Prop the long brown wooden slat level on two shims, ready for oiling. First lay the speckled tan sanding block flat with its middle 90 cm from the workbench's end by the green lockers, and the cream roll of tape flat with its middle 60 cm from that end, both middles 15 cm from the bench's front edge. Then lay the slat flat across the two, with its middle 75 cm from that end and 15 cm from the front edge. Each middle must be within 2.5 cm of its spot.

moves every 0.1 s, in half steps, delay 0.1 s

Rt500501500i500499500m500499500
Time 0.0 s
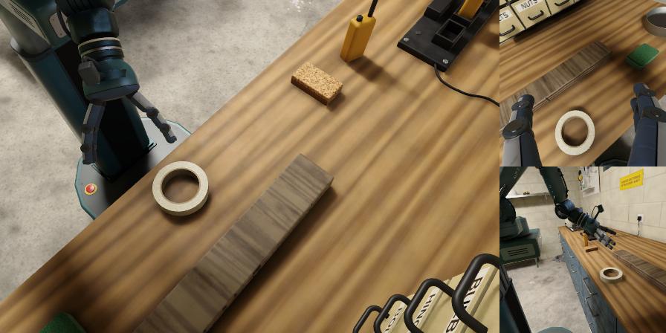C562 R454621323525557422403511476106t500437622i510562623m490562623e417537376

R510504510500498500500t500509500i500491500m500491500
R525508526501496502500t500512500i500488500m500488500
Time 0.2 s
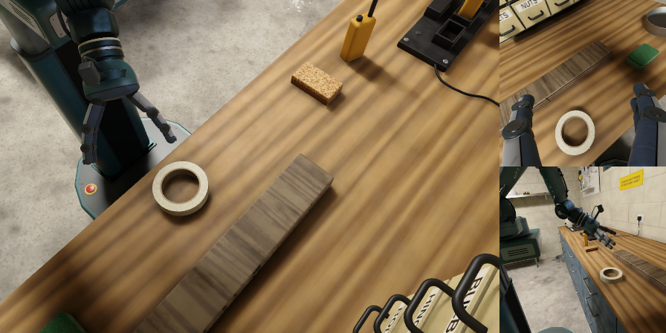C562 R456622324526557422404511475101t500442623i510557624m490557624e418537376

R543514542502494503500t500511499i500489499m500489499
R559518555502490503500t500503501i500499500m500499500
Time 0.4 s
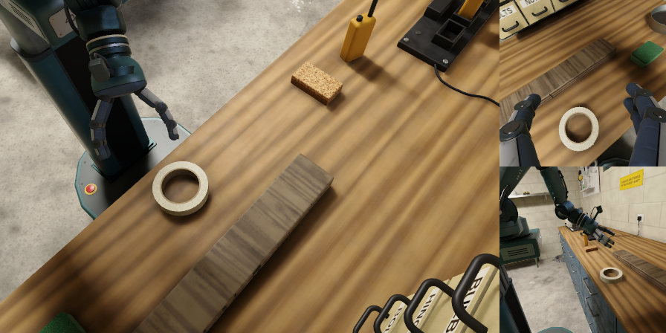C562 R461624329527558424404510473087t500449622i510550623m490550623e421538378

R568522564502488503500t500511502i500492502m500492502
R572522568502486506500t500500499i500498500m500498500
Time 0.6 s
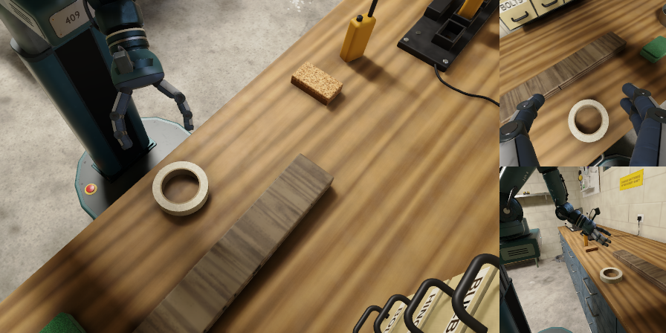C562 R469626336530559425405508468082t500452624i510548624m490548624e427539380

R571524571502486506500
R570524570504484505500t500498499
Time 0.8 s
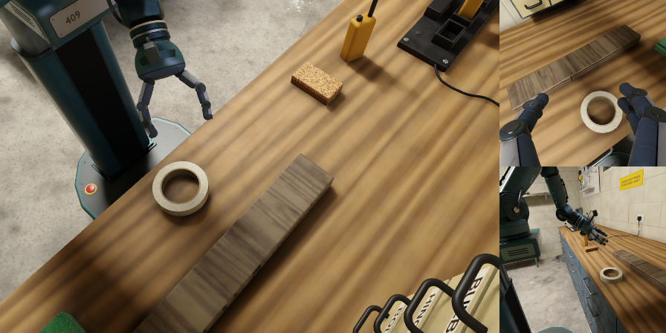C562 R475628342532560427407507465082t500451623i510547624m490547624e433542384

R572524568504484505500t500514500i500490500m500490500
R570524567504484505500t500501501i500499500m500499500
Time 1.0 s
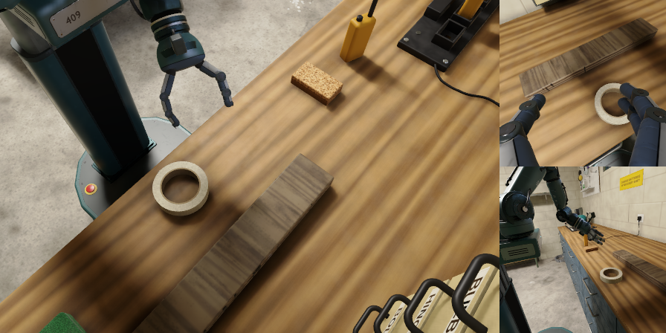C562 R485632352536562430409505458073t500457623i510544624m490544624e439544387

R569524568504482505500t500498500i500502500m500502500
R569524568504482505500e539528530
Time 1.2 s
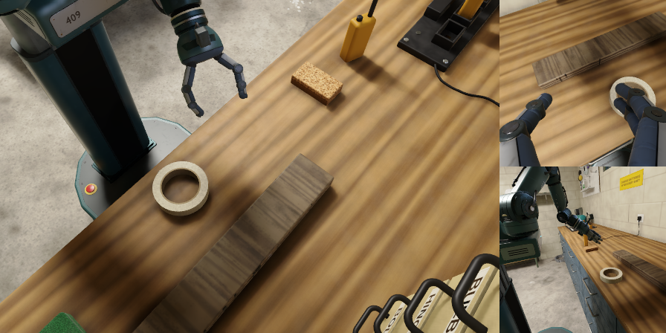C562 R493635359539564434412504452079t500453623i510546624m490546624e444546390

R569524568504482505500t500497499
R569524568502482503500
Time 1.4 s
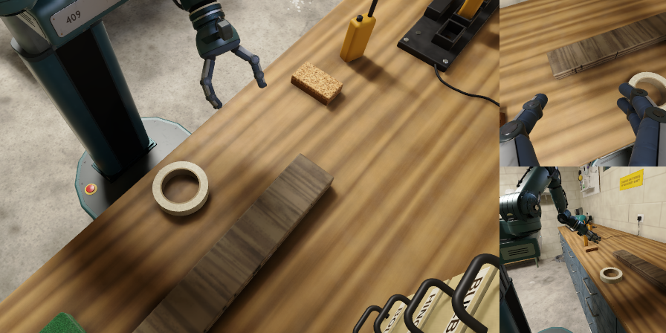C562 R499637365541565436415503448082t500451623i510547624m490547624e449549394

R569526568502482503500
R569528568502482503500
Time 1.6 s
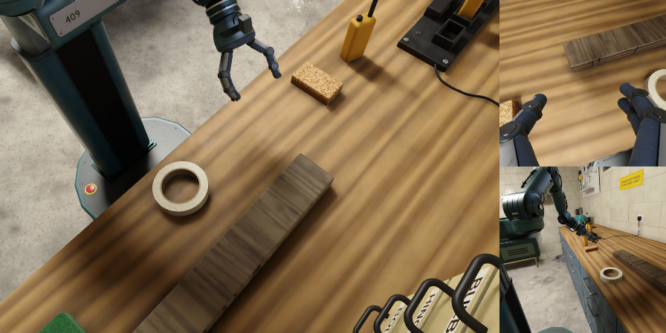C562 R507640372544566439418502442082t500451622i510548624m490548624e454553397

R568528566502482503500
R568530566502482503500
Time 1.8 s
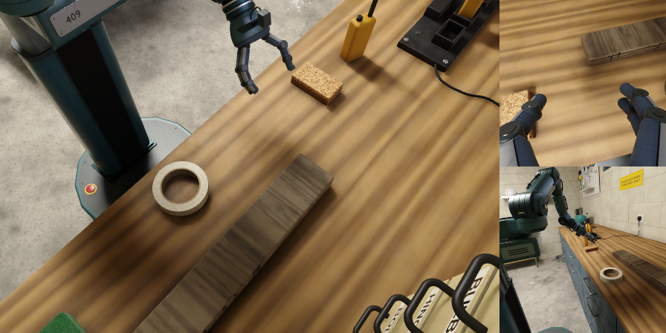C562 R517644382548568444423501436082t500451622i510548624m490548624e459556401

R566532565501482502500
R566534565501484502500
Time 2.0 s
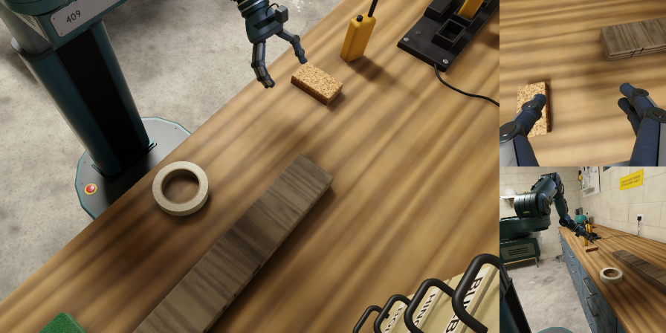C562 R523647387550568446426500432082t500451622i510548624m490548624e465560404

R562538563501486502500
R560542560501486502500
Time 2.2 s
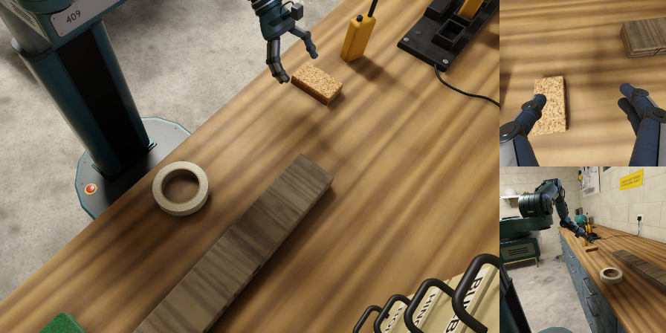C562 R530651394552569449430500429082t500451622i510548624m490548624e470565408

R550544550500488500500
R533544535500492500500
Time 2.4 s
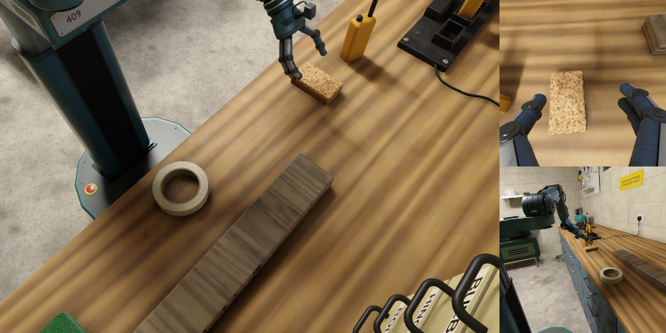C562 R537658401554569452434499425082t500451622i510548624m490548624e475571411

R518530519
R505512506502498499500
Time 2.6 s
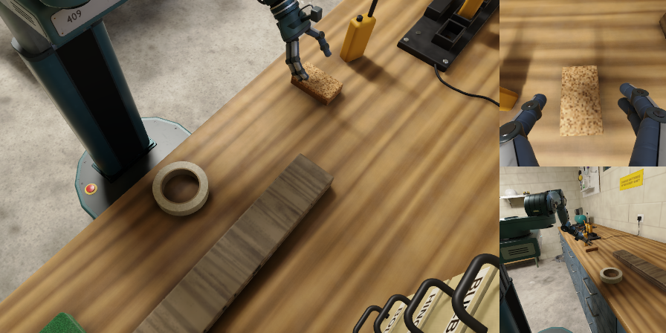C562 R539660402554569452434499425082t500451622i510548624m490548624e477575413

hold
hold
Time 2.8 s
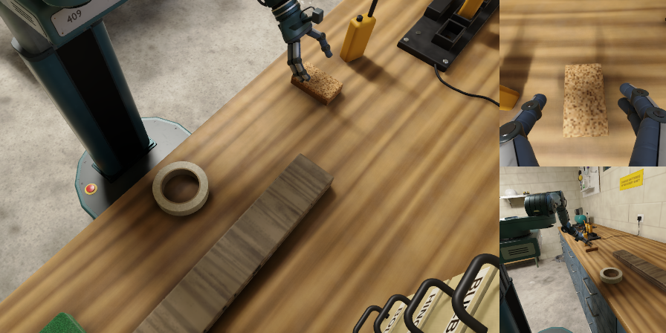C562 R539661403555569453435500424082t500451622i510548624m490548624e477575413

hold
hold
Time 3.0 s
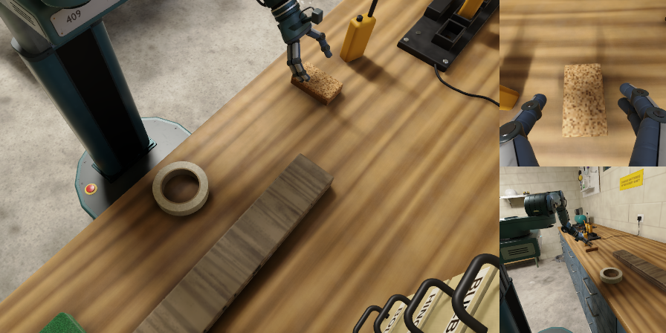C562 R539661402555569453435500424082t500451622i510548624m490548624e477575413

hold
R496496501
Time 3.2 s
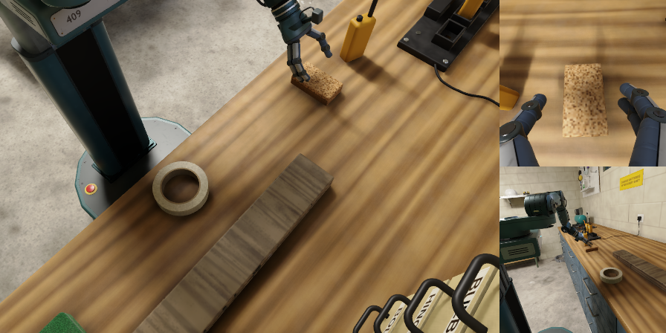C562 R539661403555569453435500424082t500451622i510548624m490548624e477575413

hold
hold
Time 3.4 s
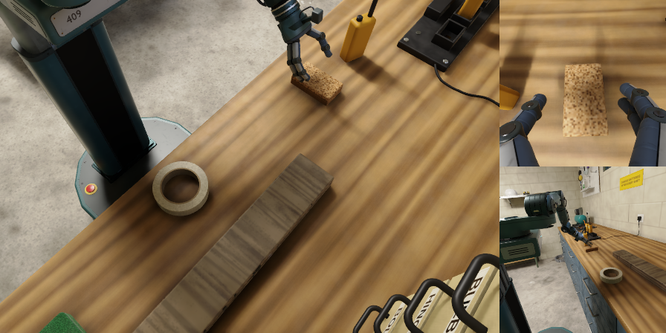C562 R539660403555569453435500424082t500451622i510548624m490548624e477575413

R496500498
R501514494
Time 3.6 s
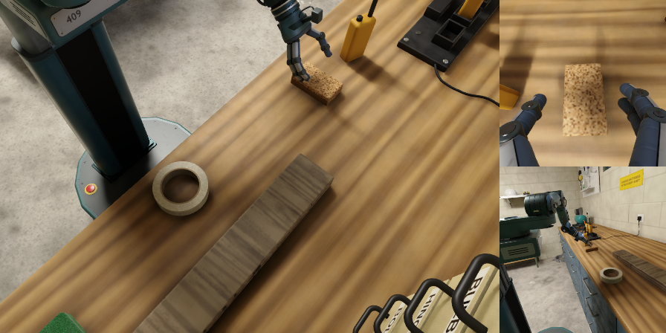C562 R539660403555569453435500424082t500451622i510548624m490548624e477575413

R505530493t500506500i500497500m500497500
R508540494500502500500
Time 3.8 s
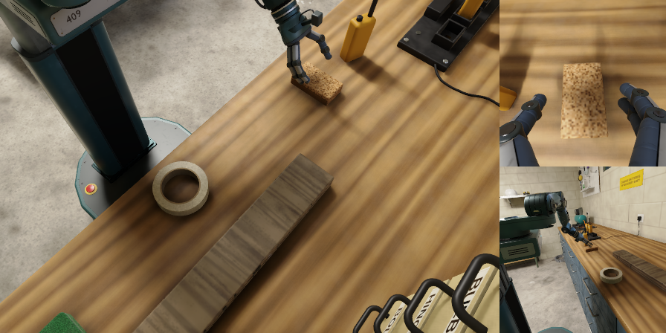C562 R540664402555569453435500424081t500452622i510547624m490547624e478578413

R508540491t500509500i500493500m500493500
R507532492t500509500i500489500m500489500
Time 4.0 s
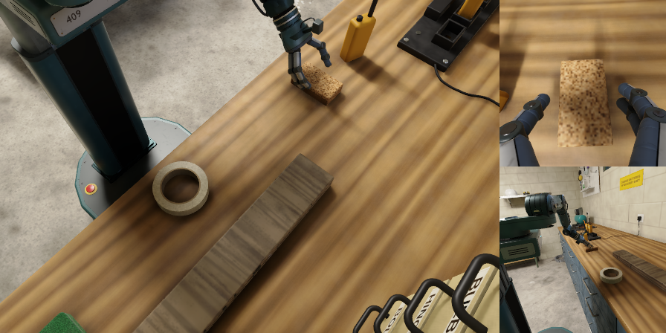C562 R541670401554569452434499425070t500458622i510543624m490543624e480582413

R503522495i500490500m500490500
R499510498t500498500i500499500m500499500e498516497
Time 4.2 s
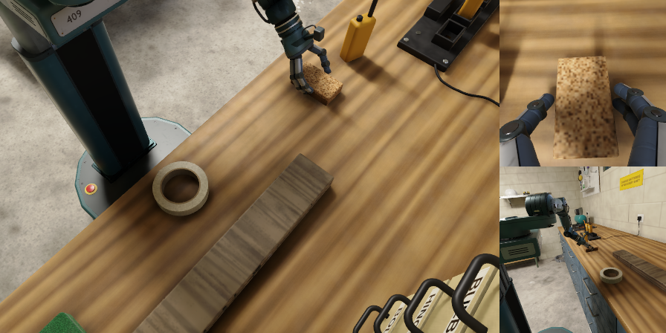C562 R542672400554569452434500425061t500462622i510537624m490537624e481585413

Rt500508499i500493499m500493499
Rt500521497i500483498m500483498
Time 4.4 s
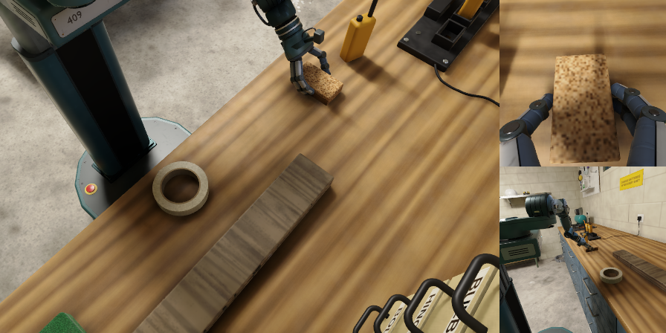C562 R542672400554569452434500425061t500462622i510537624m490537624e480586412

Rt500529493i500477496m500477496
Rt500525495i500480497m500480497
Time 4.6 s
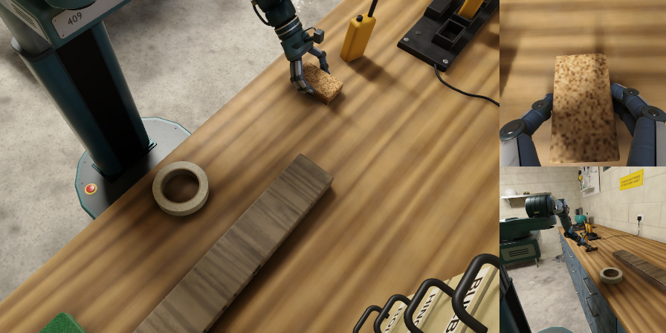C562 R542672400554569452434500425056t500464622i510535623m490535623e480586412

Rt500524495
Rt500518497i500485498m500485498
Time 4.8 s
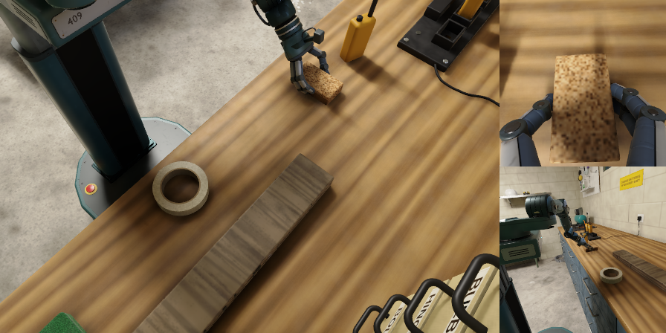C562 R542672400554569452434500425056t500464622i510535623m490535623e480586412

R496496498t500514498i500487498m500487498
R497482500t500512499i500490499m500489499
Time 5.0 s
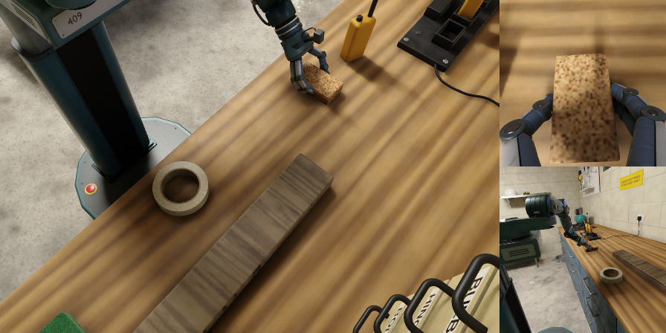C562 R542671400554569452434500425057t500464622i510535623m490535623e480586412

R497464500t500510499i500491499m500491499
R497448500t500510499i500492499
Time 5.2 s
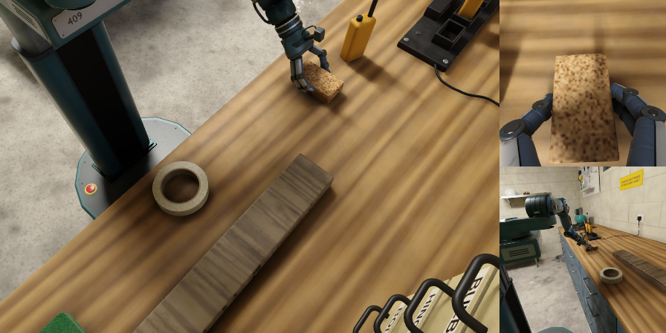C562 R542667400554569452434500425057t500463622i510535623m490535623e479583412

R497444500m500492499
R497462500t500511499i500491499m500491499
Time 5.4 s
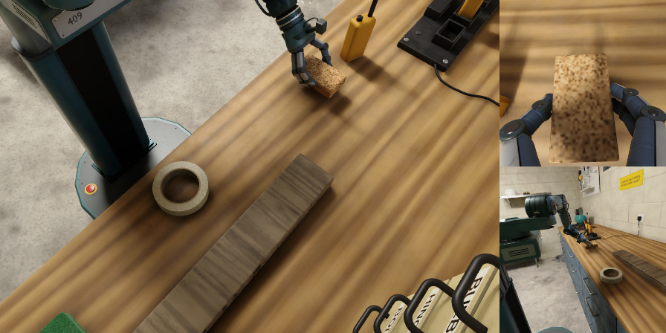C562 R542661400554569453434500425058t500463622i510535623m490535623e478577412

hold
hold
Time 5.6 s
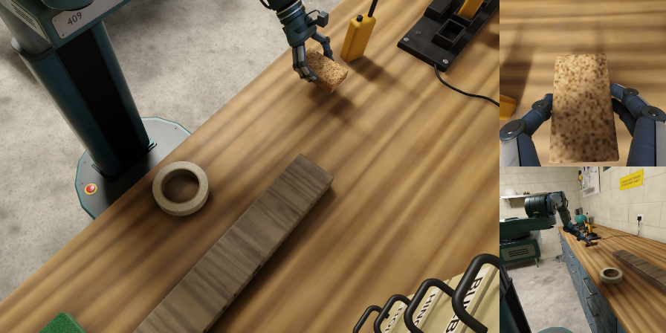C562 R542660400554569452434500425057t500463622i510535623m490535623e478576411

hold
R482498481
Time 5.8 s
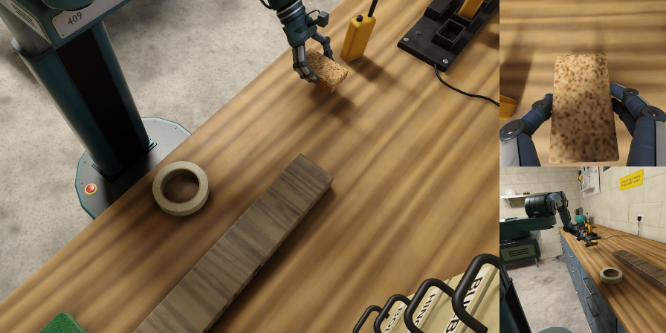C562 R541661400554569452434500425057t500463622i510535623m490535623e478576411

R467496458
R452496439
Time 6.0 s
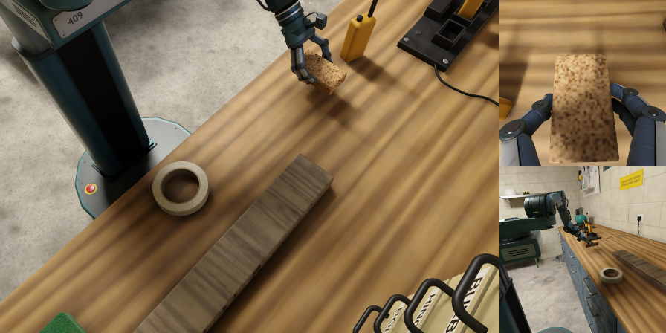C562 R539661396554569452434500425057t500463622i510535623m490535623e476575409

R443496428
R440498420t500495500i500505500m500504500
